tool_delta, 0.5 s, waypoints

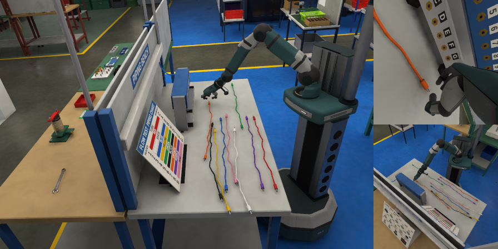R 79 933 1696, 1 91 42, -100 0 2, 16, tips 17 25 106, 17 69 108, 6 44 74. Base. Camera 964, -5 55 83, 100 9 0

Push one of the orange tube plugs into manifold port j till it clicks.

R520505509496493493491t501507498i501492498m499499500 B500500500
